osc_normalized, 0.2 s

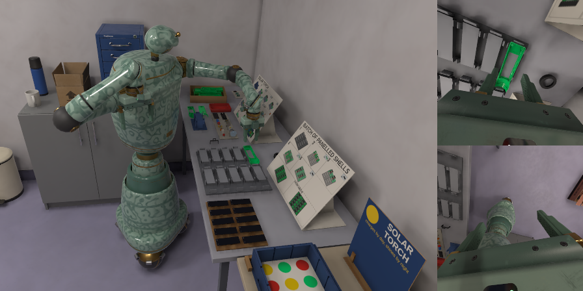R 238 -364 317, 1 1 -100, -43 -90 -1, 110. L 573 99 108, 2 0 -100, 74 68 1, 49. Base. Camera 965 -1279 895, -33 80 -51, 91 41 6

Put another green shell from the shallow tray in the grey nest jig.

[0.000, 0.000, 0.000, 0.000, 0.000, 0.000, -1.00, -0.216, 0.250, 0.031, -0.003, 0.003, 0.450, 0.11, 0.000, 0.000, 0.000]
